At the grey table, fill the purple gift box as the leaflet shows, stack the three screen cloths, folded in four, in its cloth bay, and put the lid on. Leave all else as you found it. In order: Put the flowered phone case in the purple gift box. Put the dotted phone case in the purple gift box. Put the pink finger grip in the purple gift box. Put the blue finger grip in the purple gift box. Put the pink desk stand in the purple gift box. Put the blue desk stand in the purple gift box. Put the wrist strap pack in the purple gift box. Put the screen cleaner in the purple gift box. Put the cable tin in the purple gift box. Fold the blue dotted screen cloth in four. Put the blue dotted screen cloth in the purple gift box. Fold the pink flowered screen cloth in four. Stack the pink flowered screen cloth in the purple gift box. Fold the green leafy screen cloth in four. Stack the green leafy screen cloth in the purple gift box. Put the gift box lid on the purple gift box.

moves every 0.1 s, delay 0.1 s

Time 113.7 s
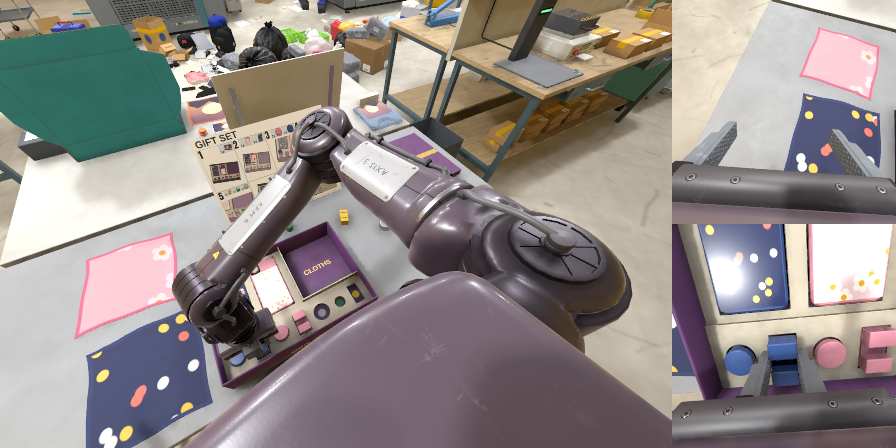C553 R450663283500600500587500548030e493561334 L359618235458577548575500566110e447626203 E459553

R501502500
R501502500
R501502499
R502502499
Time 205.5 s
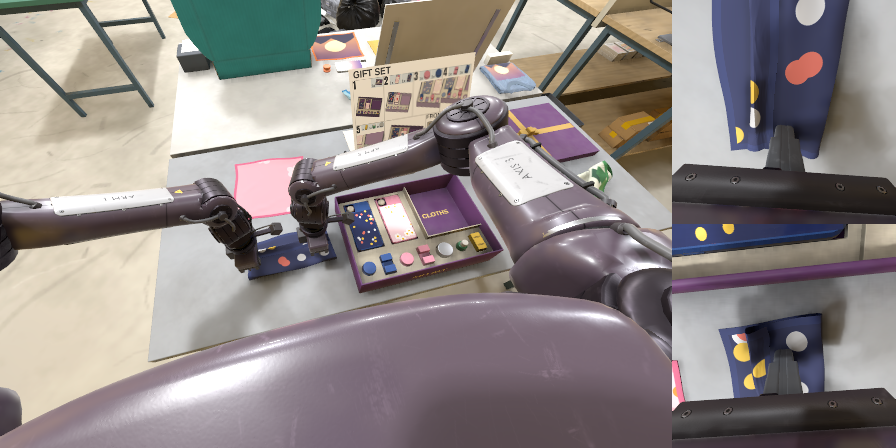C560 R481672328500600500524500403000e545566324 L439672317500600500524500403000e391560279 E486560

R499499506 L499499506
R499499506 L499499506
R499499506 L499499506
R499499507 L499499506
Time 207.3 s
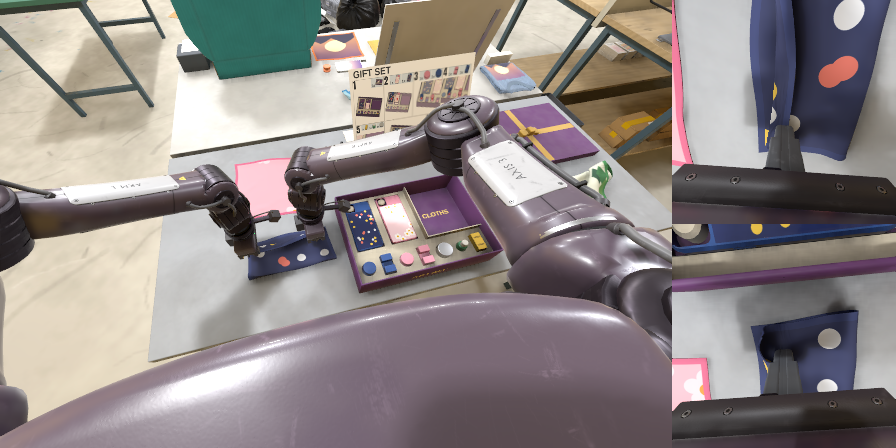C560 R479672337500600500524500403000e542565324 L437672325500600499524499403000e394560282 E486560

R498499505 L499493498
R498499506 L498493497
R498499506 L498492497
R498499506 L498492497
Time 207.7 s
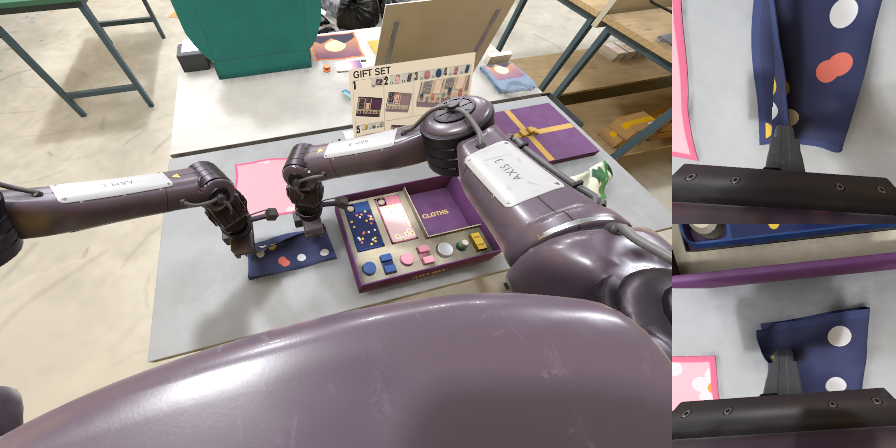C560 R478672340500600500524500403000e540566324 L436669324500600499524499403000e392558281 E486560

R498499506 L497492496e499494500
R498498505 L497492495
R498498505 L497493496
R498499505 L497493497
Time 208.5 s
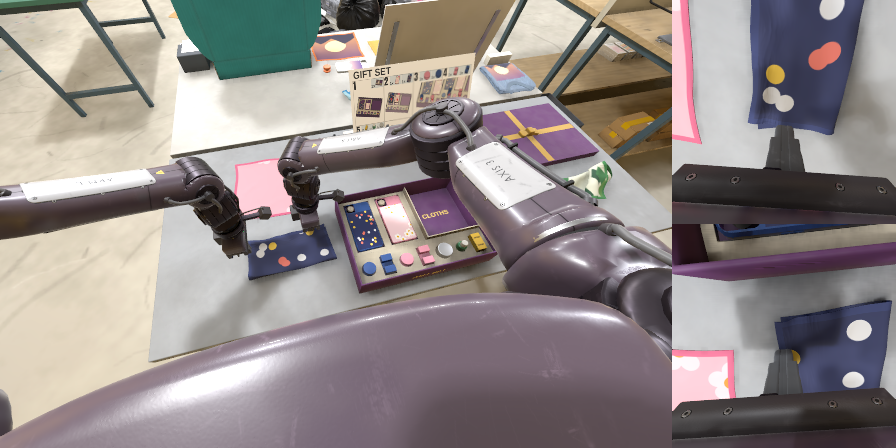C560 R475672345500600500524500403000e536566323 L433664322500600500524500403000e389555278 E486560

hold
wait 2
R501496498500496500510
R502493497499492500508
R502490497499489501500
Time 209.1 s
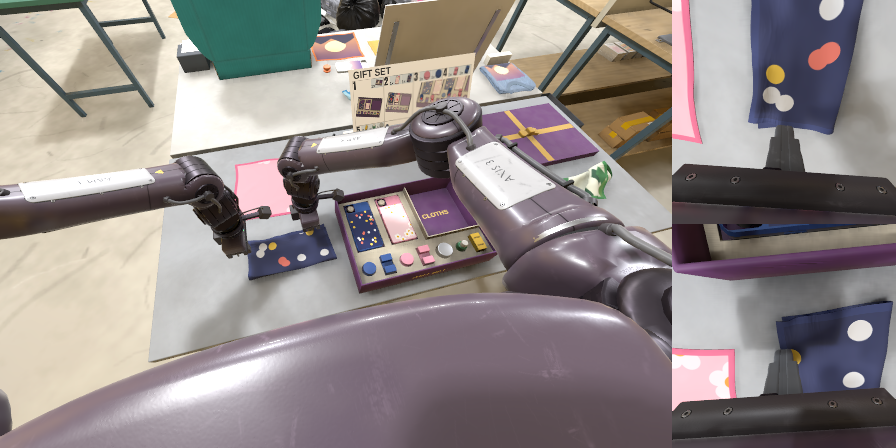C560 R475672345500600500525500403000e536565323 L433664322500600499524499403000e389554278 E486560

R503489496500487501511
R503489495500485500500
R503491495500484500506
R503495495500484500500
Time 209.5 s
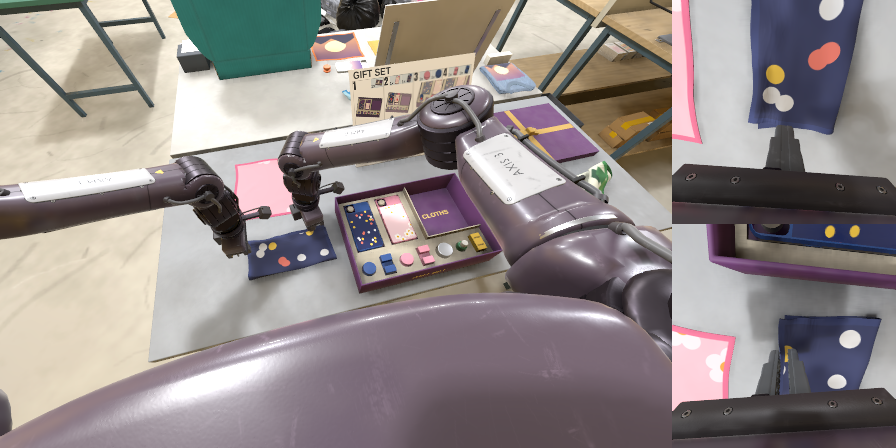C560 R476668344500600500542500409009e538562324 L433664322500600499524499403000e389554278 E486560

R504498495500484500511e499492501 L500499499
R504499494500485500500
R504499494500485500504
R503499494500484500500
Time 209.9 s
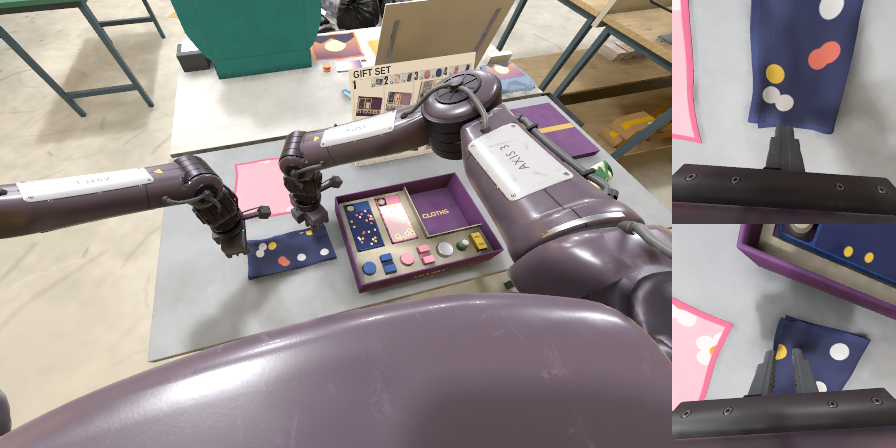C560 R477665342500600499565500424019e539557325 L433663322500600499524499403000e388554278 E486560

R503499494500484500504
R504499494500485500500
R504500494500485500504
R503500494500484501500
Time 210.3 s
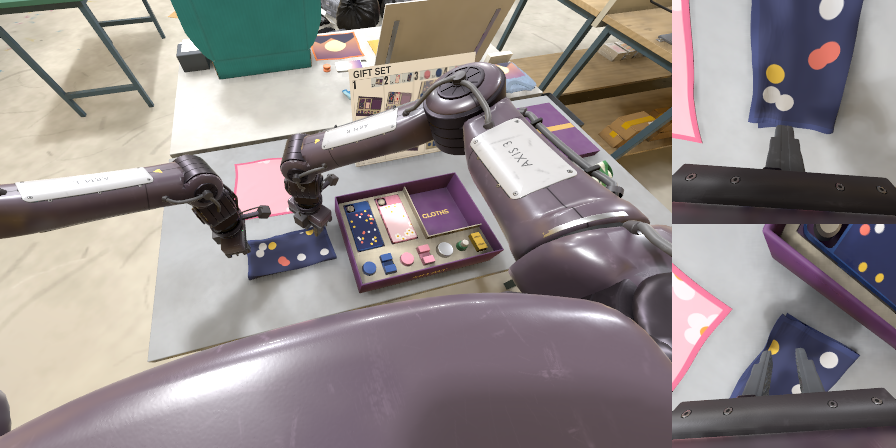C560 R478665339500600499581500442027e539555325 L433663322500600499524499403000e388554278 E486560

R503499494500484501504
R504499495500485500500
R503499494500484500504
R503499493500484500500e496494500
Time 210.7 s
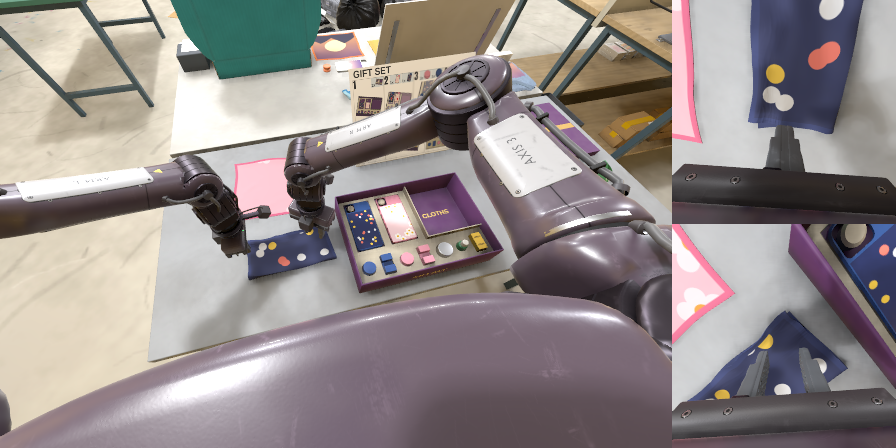C560 R479665337500600499592500461035e540553326 L433663322500600499524499403000e388554278 E486560

R504499494500485500504e497494500
R503499494500485500500e497495500
R504500494500484500504e498494501 Le503499502
R504499494501484501500
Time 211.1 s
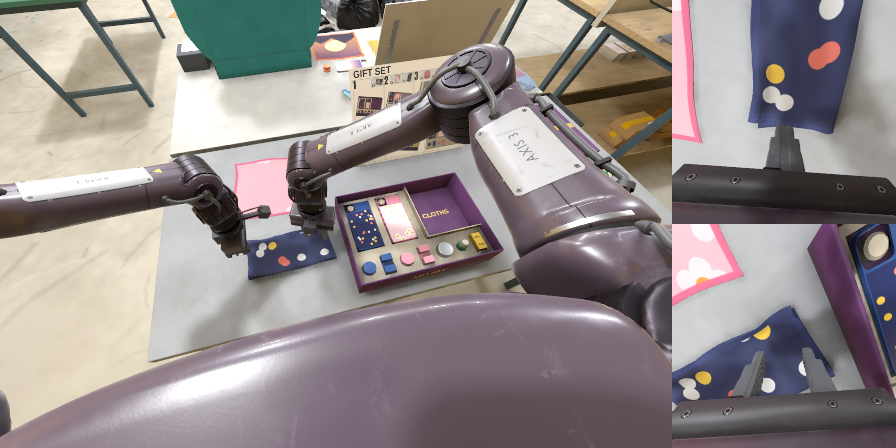C560 R480665335500600499599500487043e539550326 L433662322500600500524500403000e388554278 E486560

R503499495501485501504
R504500494500485500500
R503500494500485500500
R502503495500488500500
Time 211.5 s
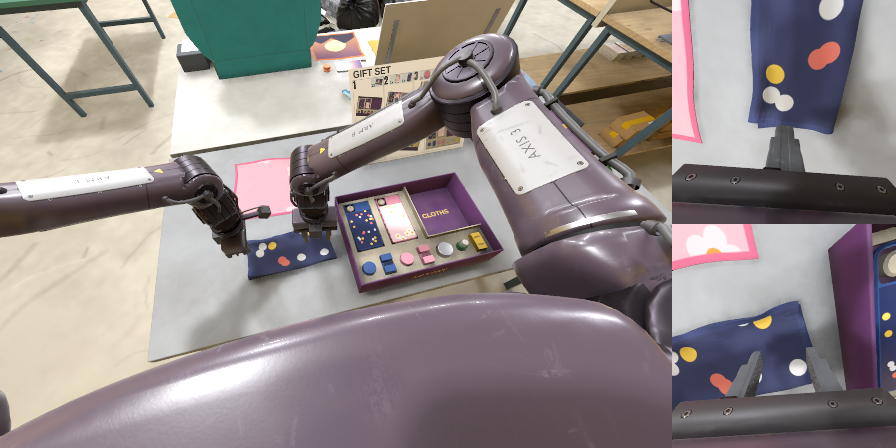C560 R481665333499600500600501508051e539548326 L433663322500600499524499403000e388554278 E486560

R502507497500492500500e499508500 Le502501502
R502509498e501513500
R501509499500500500503e499514500
R501505499500500500500e498509500
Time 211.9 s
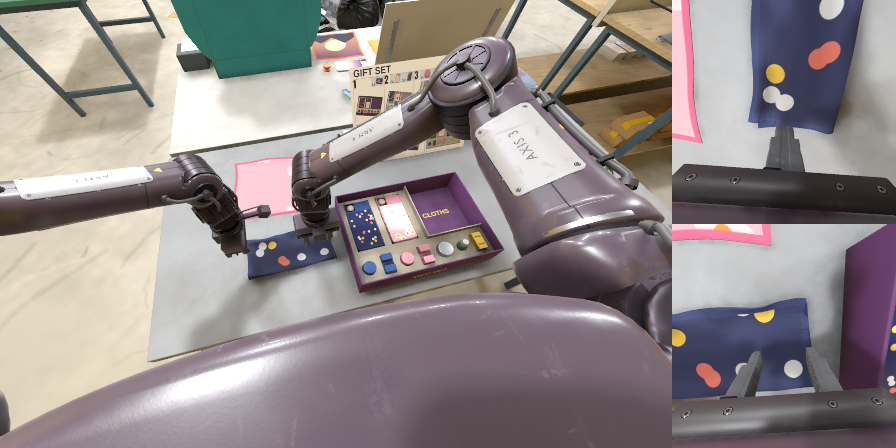C560 R482668331500600500597500524051e539550326 L433663322500600500524500403000e389553278 E486560

R501502499
hold
hold
hold
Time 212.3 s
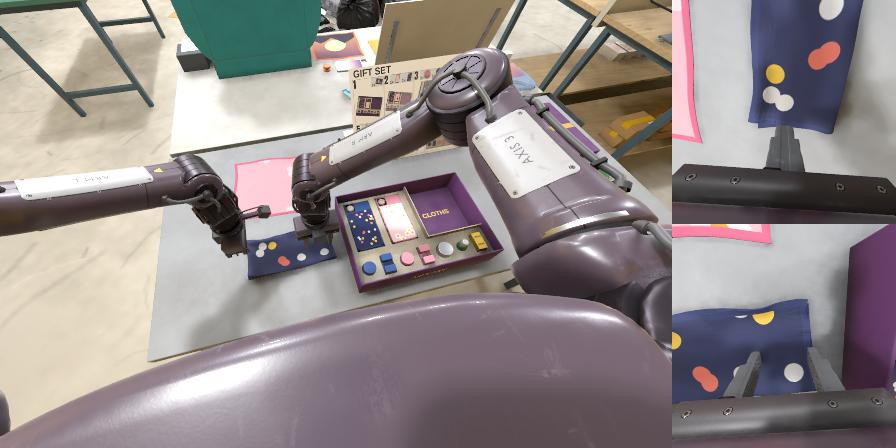C560 R482670331500600500597500524054e539552326 L433663322500600499524500403000e389553278 E486560

hold
R501501499
R501503499
R501504499
R501503500
R501502499
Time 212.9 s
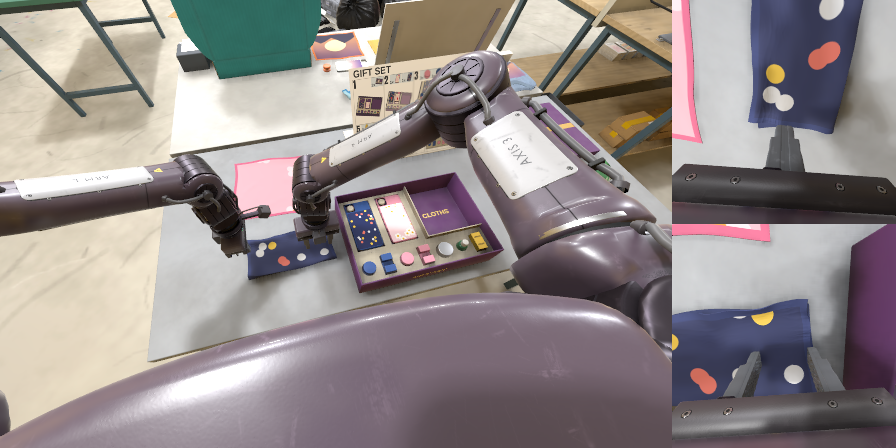C560 R482671331500600500597500524054e539553326 L433663322500600499524499403000e389553278 E486560

R501501499
hold
R500500499
R500501499
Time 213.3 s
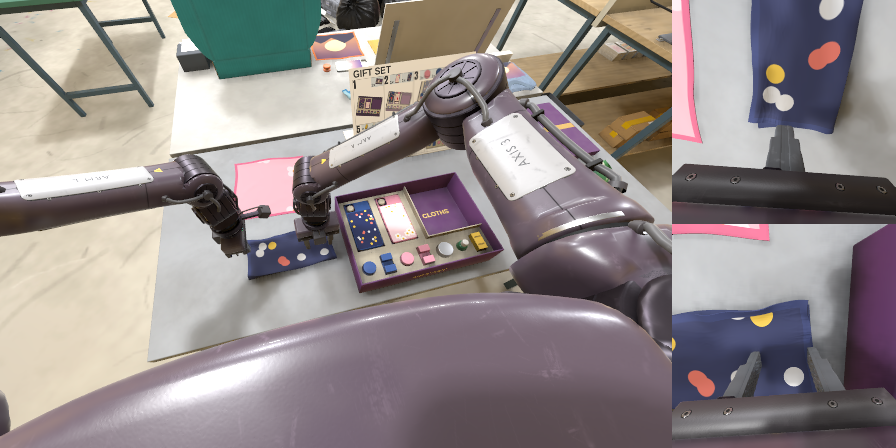C560 R482672332500600500597500524054e539553325 L433663322500600499524499403000e389553278 E486560

R501501499
R501501499500500500494
hold
R501500499
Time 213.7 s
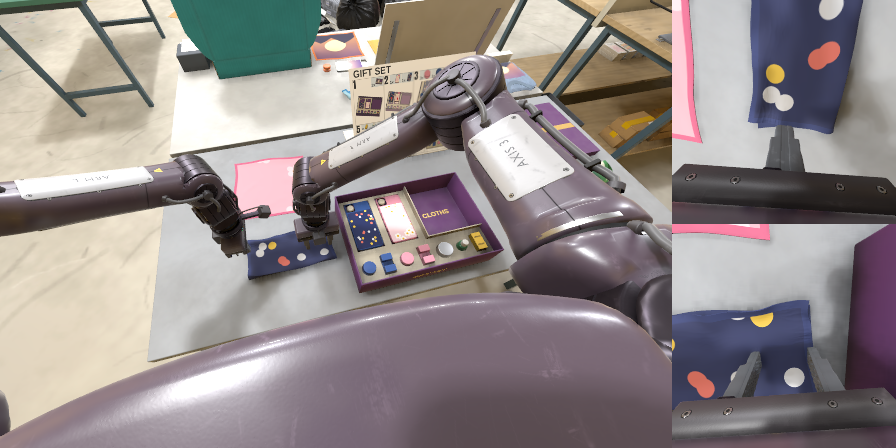C560 R482672332500600500597500524054e538554326 L433663322500600500524500403000e389553279 E486560

hold
R501501499500500501497
hold
R501501499500500500500
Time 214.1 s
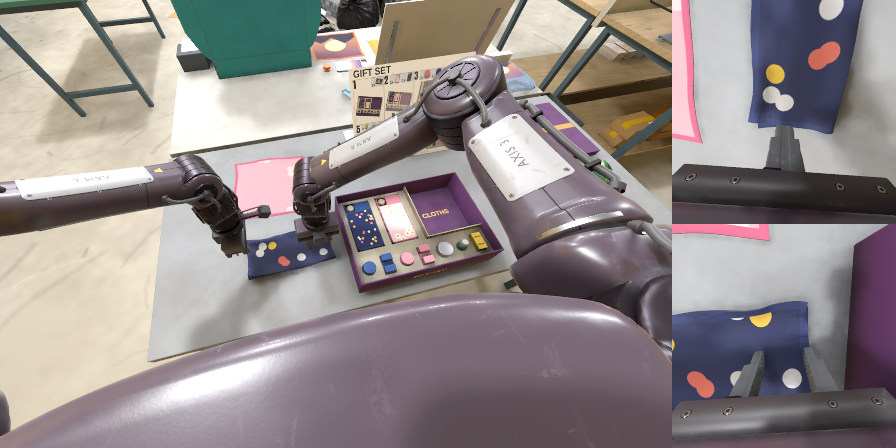C560 R482672332500600500597500524045e539554326 L433663322500600499524499403000e389553279 E486560

R500502499
R500502499500500500497
R501501499500500501506
R501501499500500501490
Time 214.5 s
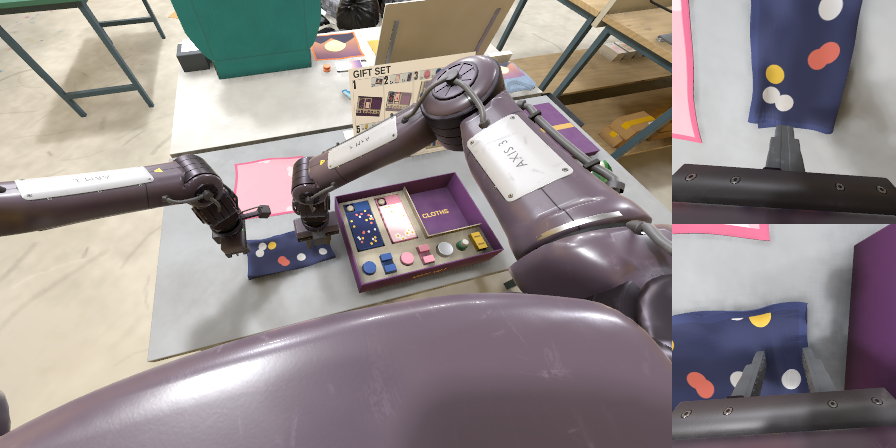C560 R482672332500600500597500524042e538554326 L433663322500600500524500403000e389553279 E486560

R501502499
R500502498500500500504
hold
hold
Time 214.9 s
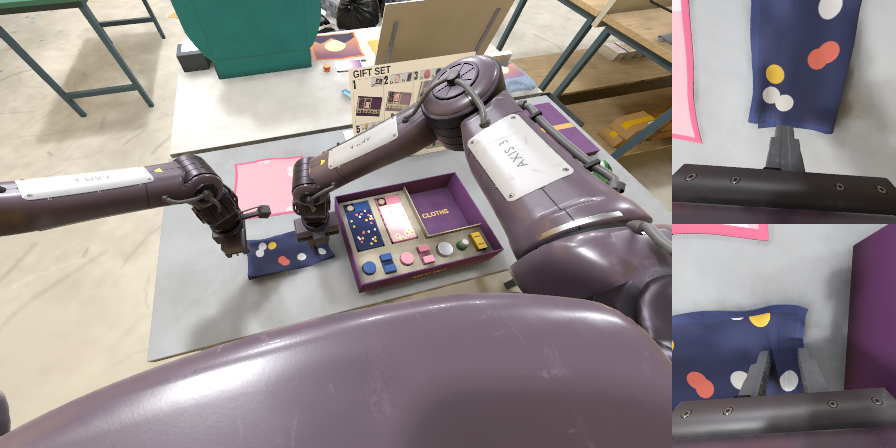C560 R482672332500600500597500524033e538554326 L433663322500600499524500403000e389553279 E486560

hold
hold
hold
R501502499500500501494
hold
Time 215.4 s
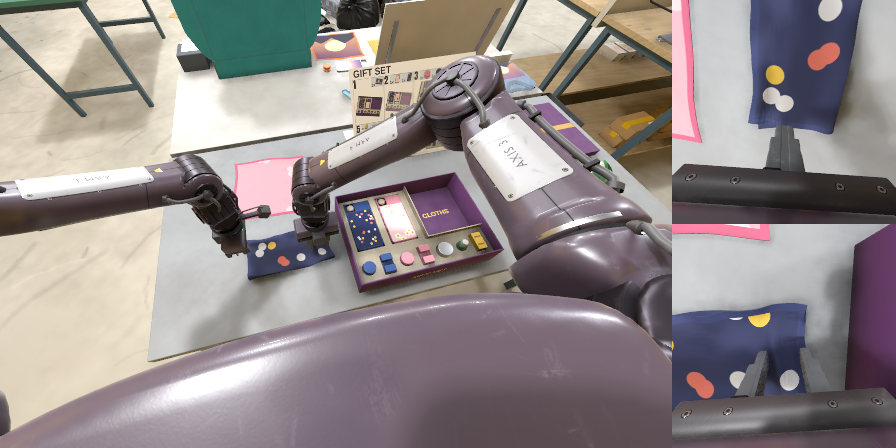C560 R482672332500600500597500524037e538554326 L433663322500600499524500403000e389553279 E486560

hold
hold
R501503498
hold
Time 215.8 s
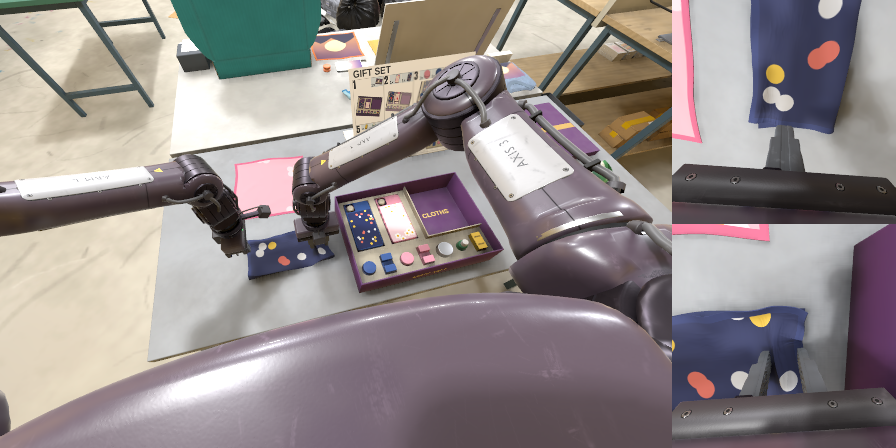C560 R482672332500600500597500524031e538554326 L433663322500600500524500403000e389553279 E486560

R501502499499500500495
hold
hold
hold
R501502498500500501494
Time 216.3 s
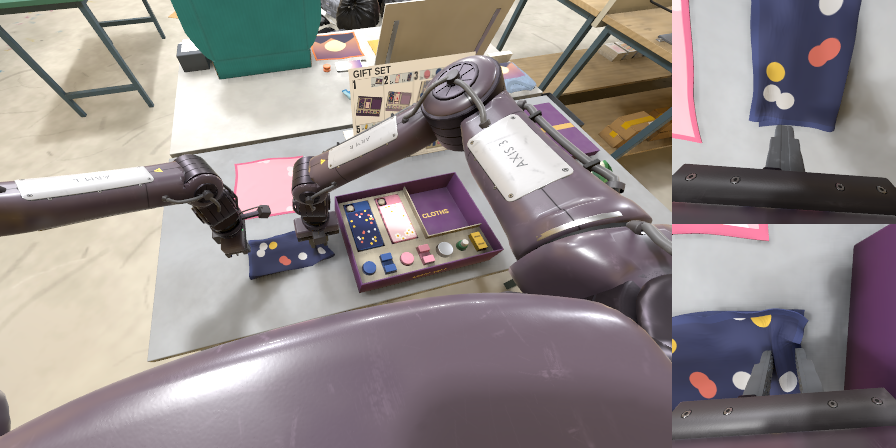C560 R482672332500600499597500524026e538554326 L433663322500600500524500403000e389553279 E486560

hold
hold
hold
R500502498500500500495
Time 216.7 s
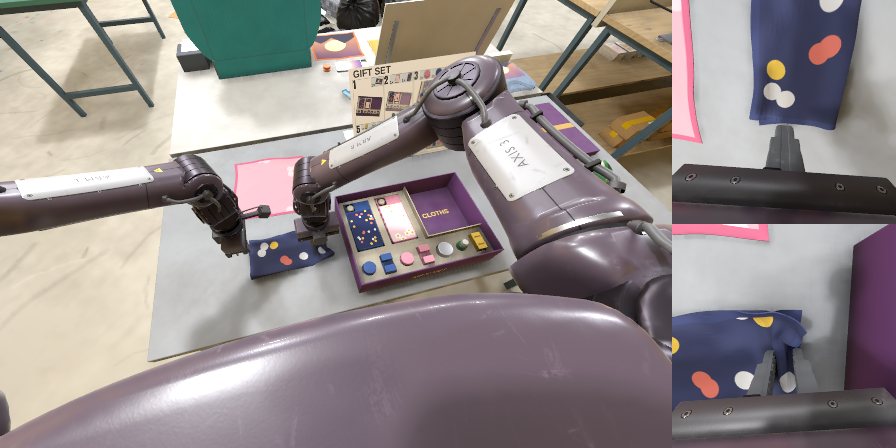C560 R482672332500600500597500524021e538554326 L433663322500600499524499403000e389553279 E486560

hold
hold
hold
R501502499500500501494
hold
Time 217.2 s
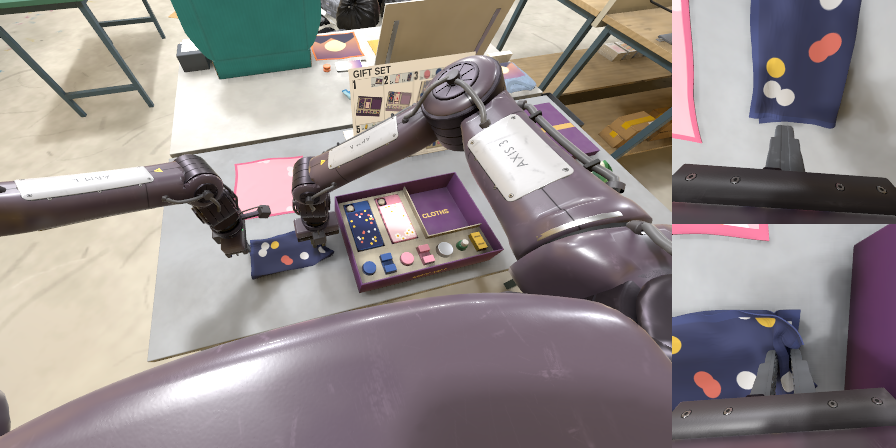C560 R482672332500600500597500524016e538554326 L433663322500600500524500403000e389553279 E486560

hold
hold
R501503499500500500496
hold
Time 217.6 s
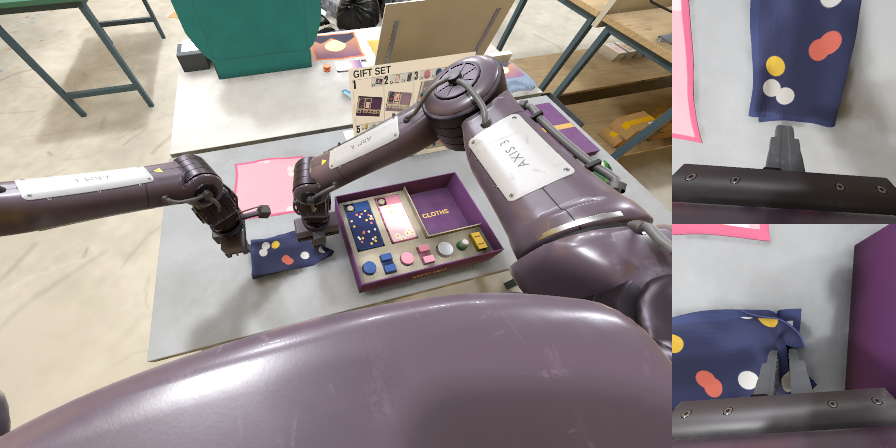C560 R482672332499600500597501524010e539554326 L433663322500600500524500403000e389553279 E486560

R501502499
hold
R502502499500500500495
hold
hold
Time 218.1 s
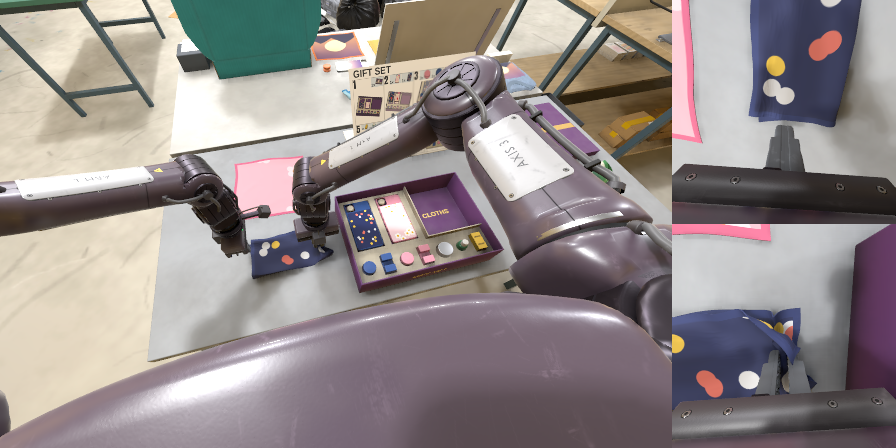C560 R482672332500600500597500524009e538554326 L433663322500600499524499403000e389553279 E486560

hold
hold
hold
R502502499
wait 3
R501498499
R501494498
R500488499
R499484499
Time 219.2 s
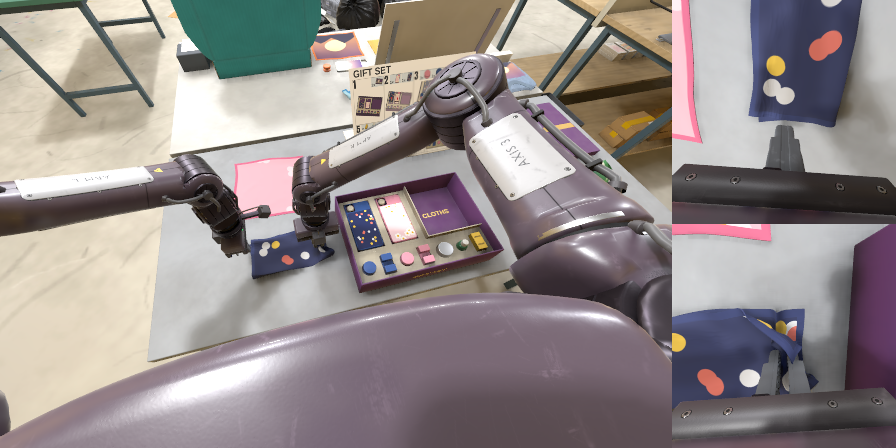C560 R482671331500600500597500524009e539553325 L433663322500600499524499403000e389553278 E486560

R498482498
R498483498
R499487499
R500492499499500499500
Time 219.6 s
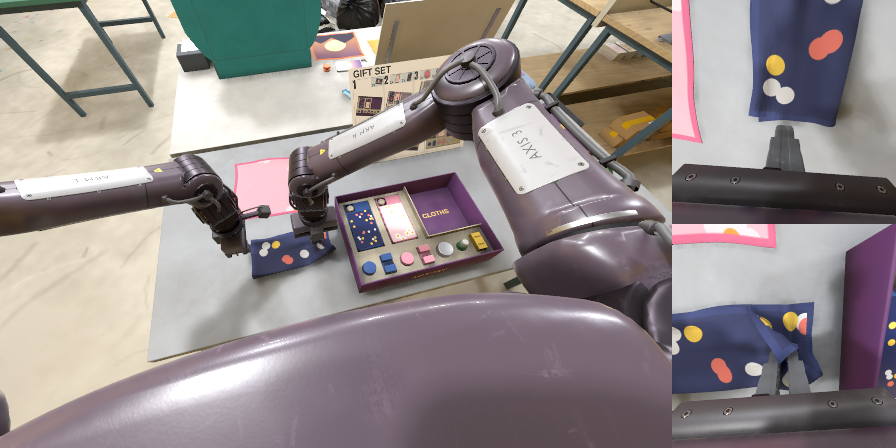C560 R481664331500600500597500524009e540549326 L433663322500600500524500403000e389553278 E486560

R500496499
hold
hold
hold
